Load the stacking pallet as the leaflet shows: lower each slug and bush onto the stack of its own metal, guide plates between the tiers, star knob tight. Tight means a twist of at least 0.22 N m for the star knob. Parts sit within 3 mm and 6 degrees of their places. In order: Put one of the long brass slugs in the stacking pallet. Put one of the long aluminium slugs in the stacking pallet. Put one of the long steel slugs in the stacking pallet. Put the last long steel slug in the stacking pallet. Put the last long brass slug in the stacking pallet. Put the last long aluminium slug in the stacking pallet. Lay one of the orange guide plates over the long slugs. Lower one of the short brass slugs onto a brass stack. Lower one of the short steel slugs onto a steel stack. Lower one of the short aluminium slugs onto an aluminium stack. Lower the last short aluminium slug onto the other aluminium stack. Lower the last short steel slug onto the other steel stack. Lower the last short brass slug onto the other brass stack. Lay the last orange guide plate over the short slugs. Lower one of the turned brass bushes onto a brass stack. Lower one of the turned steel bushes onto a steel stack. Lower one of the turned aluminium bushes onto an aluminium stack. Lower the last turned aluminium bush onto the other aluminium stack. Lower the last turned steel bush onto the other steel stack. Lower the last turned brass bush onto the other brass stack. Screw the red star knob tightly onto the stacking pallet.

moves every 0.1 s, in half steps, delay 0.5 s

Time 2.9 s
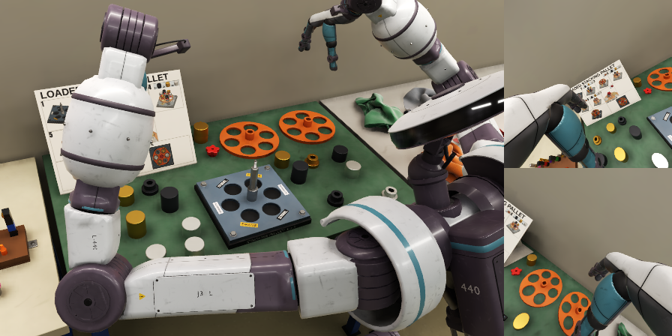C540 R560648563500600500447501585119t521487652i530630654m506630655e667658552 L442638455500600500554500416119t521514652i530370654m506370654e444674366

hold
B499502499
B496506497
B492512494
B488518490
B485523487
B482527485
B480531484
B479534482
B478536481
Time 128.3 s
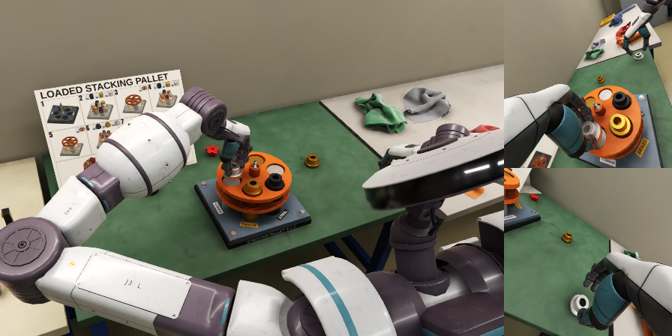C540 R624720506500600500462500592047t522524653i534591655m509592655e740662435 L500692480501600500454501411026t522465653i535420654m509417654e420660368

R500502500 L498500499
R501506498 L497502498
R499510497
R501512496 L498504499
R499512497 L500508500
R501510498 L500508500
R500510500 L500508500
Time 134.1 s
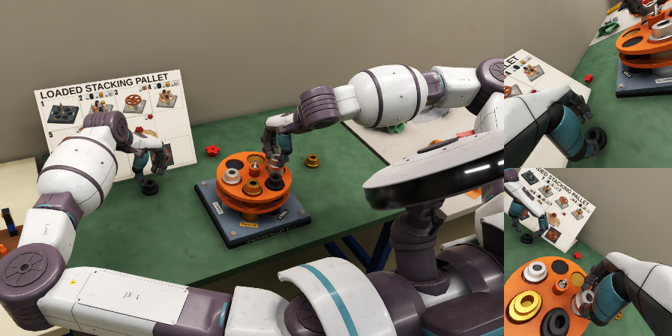C540 R531694495501600500454500589025t522534653i534579654m508581655e657628492 L439719498501600500453501411047t521476653i534409654m509409655e419672364

R501502498 L498510499
R501504498t502531489i497485495 L498510499
R501504498 L498510499
R500506500 L501510498
R500506500 L501510498
R500506500 L500512500
R500506500 L500512500
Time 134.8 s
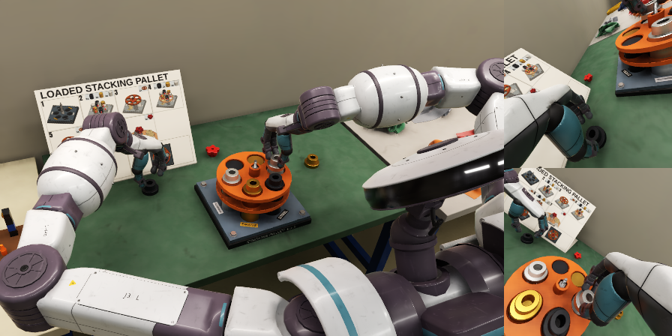C540 R531694495500600500454500589025t522534653i534579654m508581655e657628492 L439721498501600500453501411047t521476653i534409654m509409655e419673364

R500508500 L500510500
R500508500 L500510500
R500506500 L500510500
R500504500 L500508500
hold
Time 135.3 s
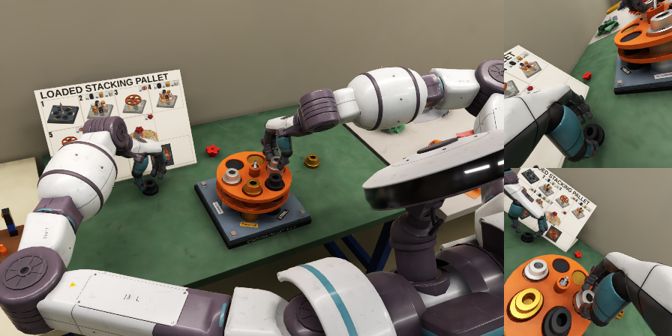C540 R531696494501600500454500589025t521534653i533579654m508581655e657629492 L439724498501600500454501411047t521476653i534409654m509409655e419674364

hold
hold
Rt501516496i499492498m500491497 Lt500496500i500503500m500504500
Rt501500500i500499500m500499500 Lt500493500i500506500m500507500
R500498500t500499500i500501500m500501500 Lt500490500i500509500m500510500
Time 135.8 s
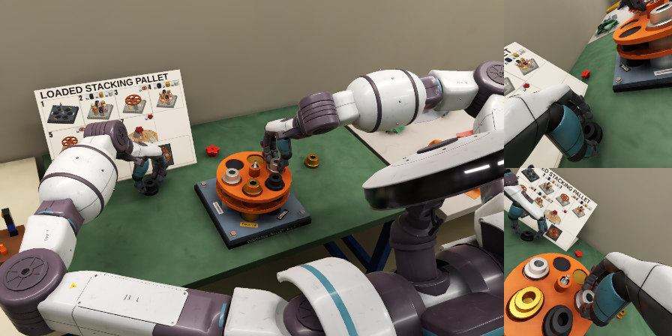C540 R531698495500600500454500589025t521534653i533579654m508581655e657630492 L439726498501600500453501411047t521476653i534409654m509409655e419675364

Lt500489500i500511500m500511500
R500498500t500500499i500501500m500501500 Lt500493500i500511500m500505500
R500496500i500501500m500501500 Lt500496499i499500500m500503499
R500486500t500496500i500505500m500505500 Lt501483495i498504498m499508496
R500476500t500492500i499511499m500509499 Lt502476493i498507497m499511495
R506470506i500509500e512484493
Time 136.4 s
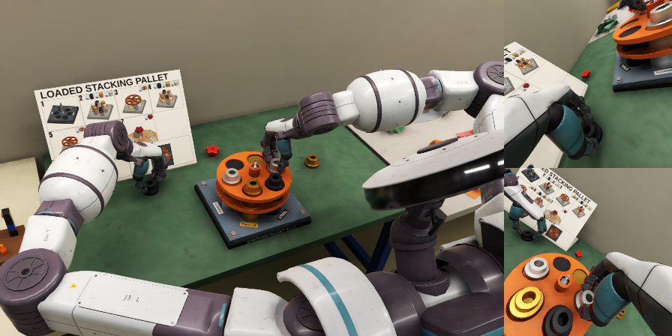C540 R531697494501600500454500589029t521532653i534580654m508583655e657630492 L439726498501600500453501411032t521469653i534416654m509417655e419675364

R514468519t500496500m501504499e518484491 L500498500t502477493i499511497m500514495
R530472542m501500500e543496490 L502490501
R547480563e557506487 L504478501t501477493
R562496577e569518486 L522462500t501475493
R566510585e567528487 L539448499500502500500t502472491i498513497m499516494
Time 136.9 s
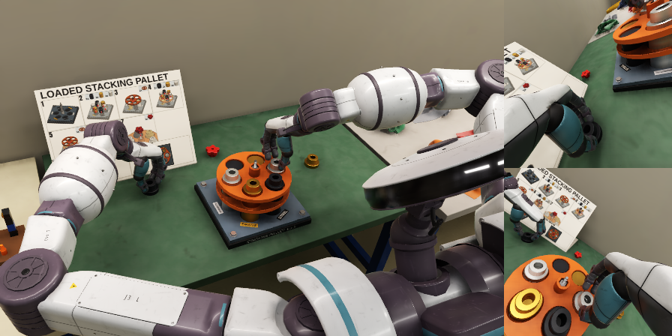C540 R531694495500600500454500589042t521527653i533588654m508590655e657628492 L439726498501600500453501411027t522466653i533419654m509418655e419675364

R565528586e563538489 L560436499t502469489i498514496m499518493
R562544584e558538488 L575428499500504500500t502467488i498515495
R561556579e551538488 L584426501e502468518
R557562577 L587426500500504500500m499518492e504470522
R555566573 L588428498e505470525
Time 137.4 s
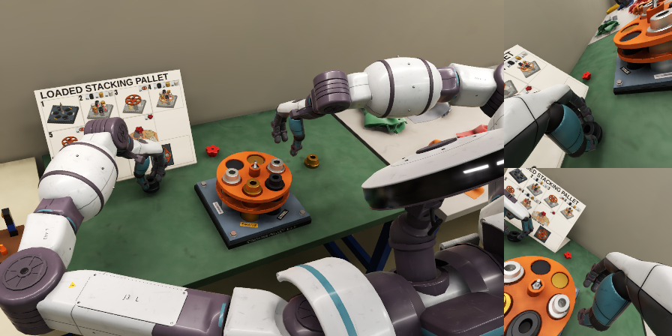C540 R540689507501600500454500589046t521524653i534591654m509591654e668629489 L441722497501600500453501411026t522466653i534419654m509419655e419673364

R551572565 L590432498498504499500e508472532
R539572550 L595438498498504499500e511474538
R526564537 L598444498500504500500e512474539
R514550519 L600462497500504500500e514482543
R504532505 L595478498500504500500e514486540
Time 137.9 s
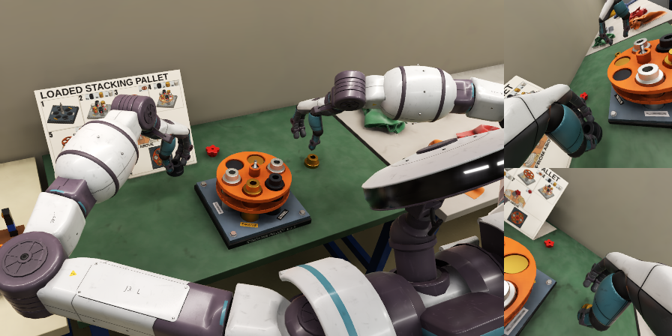C540 R559703531501600500454501589046t521524653i534591654m509591654e685641486 L463702498500600501451501413025t522465653i534420654m509419655e420665369

R500514500 L582498499499504497500e513494535
L563510499499504497500e509500526
L537516498
L516516498
L503510499
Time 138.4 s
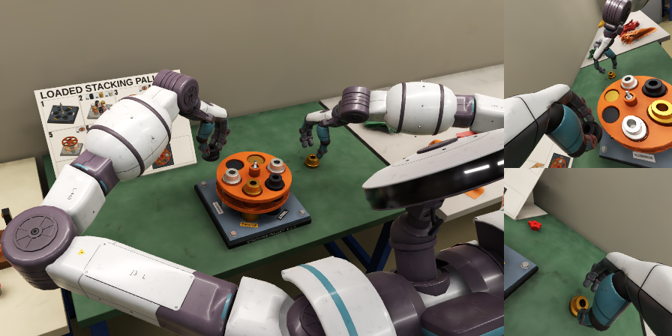C540 R566719541501600499454501589046t521524653i534591654m509591654e688647485 L486689497500600501448500414025t522465653i534420654m509419655e422660377

L500506500
hold
hold
hold
R500502500
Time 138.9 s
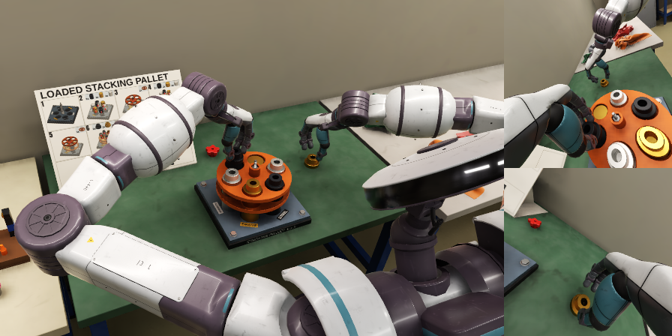C540 R566720541500600500454500589046t521524653i534591654m509591654e688648485 L501692497501600500446500416025t522465653i534420654m509419655e424660383

R503506499 L501500498
R503510499 L501502498
R503510499 L500504500
R501510498 L500506500
R501510498 L500506500
R500510500 L501506498
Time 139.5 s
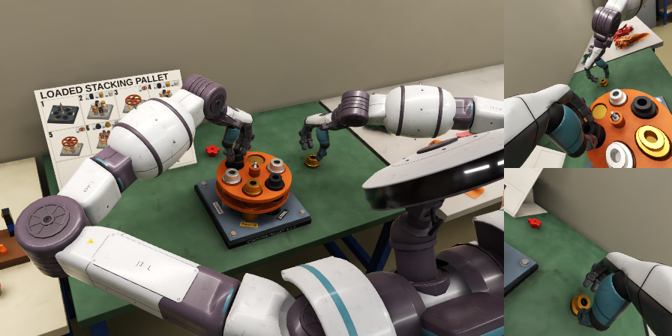C540 R566721541500600500454500589046t521524653i534591654m509591654e688649485 L501693497501600500446501416025t522465653i534420654m509419655e424660383

R500510500 L501506498
R500510500 L500506500
R500510500 L500504500
R500510500 L500504500
R501510498 L500506500t501468489m499519492
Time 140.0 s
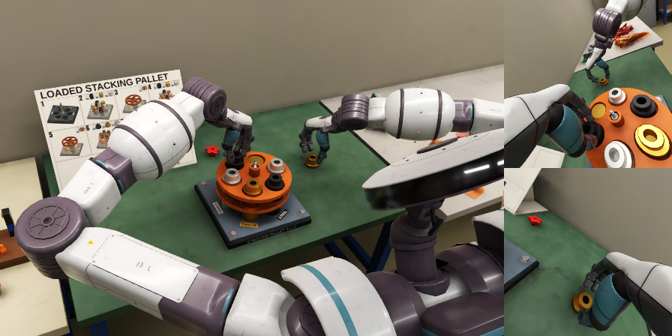C540 R567724541500600500454500589046t521524653i534591654m509591654e688650485 L501694497501600500446501416025t522465653i534420654m509419655e424661383

R501508498 L500504500
hold
hold
hold
Rt500503500i500497500m500497500 L500504500t500483495i499507498m500510496
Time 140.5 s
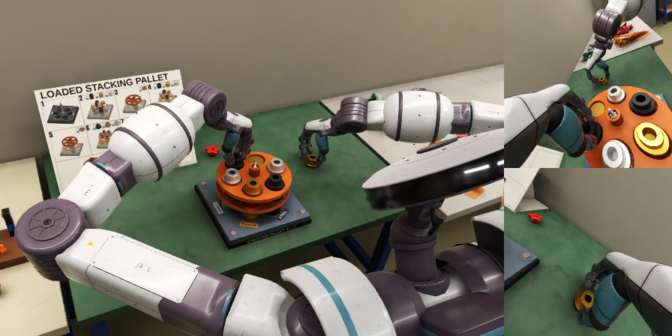C540 R567726541501600500454500589046t521524653i534591654m509591654e688651486 L501697497501600500446501416025t522465653i534420654m509419655e424662382

Rt500506500i500493500m500493500 L500502500t500501500i500501500m500501500
Rt500510500i500490500m500490500 Li500499500m500499500
Rt500510500i500489500m500489500 L500500500
Rt500509501i500493500m500501500 Lt500499500i500499500m500499500
R500500500t500498500i500499500m500499499 L500496500t500500499i500499500m500499500
Rt501510497i499495498m499493497 L500488500t500504500i500495500m500495500
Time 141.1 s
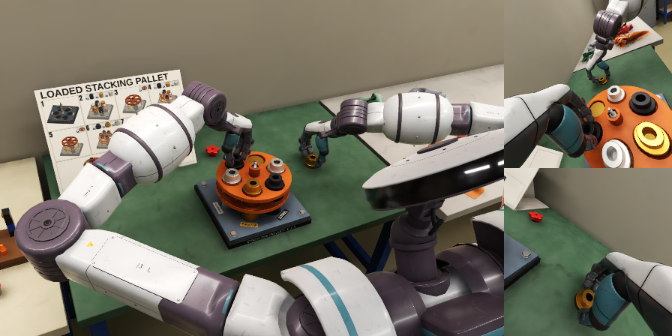C540 R567727541500600500454500589041t521527653i534588654m509588654e688651486 L501697497501600500446501416027t522467653i534420654m509418655e424662382

Rt502521493i498489496m499486495 L500478500t500508500i499490500m500491499
Rt502522494 L497466498t500508500i499490500
R500498500t502523494i498489497m500488496 L488460492t500505500i499495500m500496500e499476494
R500490500 L470462480t500501500i500499500
R498480499 L450468467
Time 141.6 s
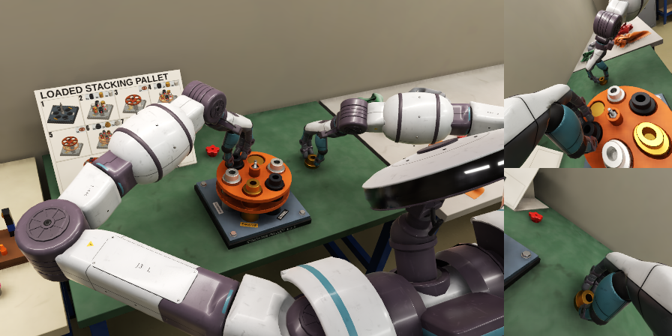C540 R567727541500600500454500589029t521532653i534580655m509583654e688651486 L501696497501600500446501416032t522469653i534417654m509415655e424662383

R492460494t502524493m499487496 L428478452
R483444486t502527491i498487496m499485495 L417484445500500500500
R467432473t503530490i498485496m499484494e479466506 L409490442e478500413
R452428463t503532489i498485495m499483493e468458508 L409494442e483496417
R441430456 L409496442
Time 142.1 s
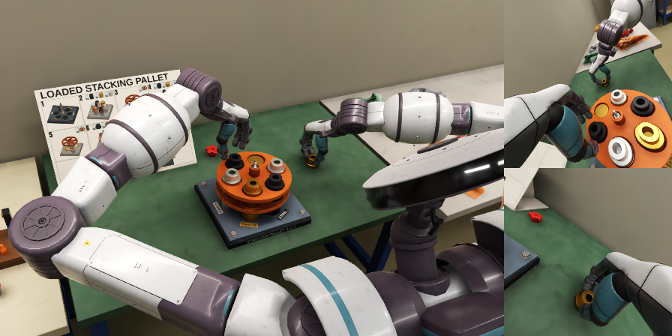C540 R567726541500600500454500589026t522534653i534579654m509582654e688651485 L495686493501600500446501416047t522476653i534408654m509408655e422658377

R436434452 L411500443
R432436450 L416500446
R432438447e441458513 L423502449
R432444447e439460512 L438504459
R430446446e433460511 L455506470
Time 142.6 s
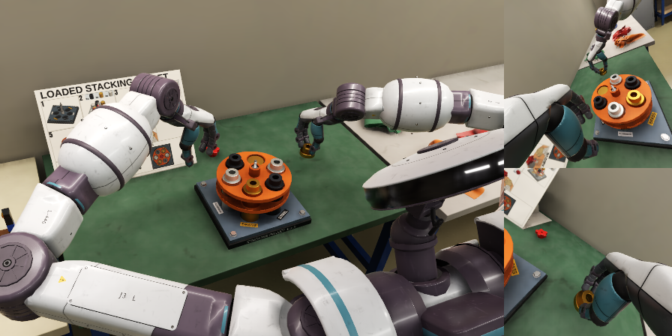C540 R557709534500600500454500589025t522534653i534578654m508582655e682643487 L471684478501600501446501416047t522475653i534409654m509408655e417659355

R427456444e426464511 L475512483
R424462445e427466509 L489512495
R426480446e427476509 L498508499
R433498448e428484507 L500504500
R446512459e441492506
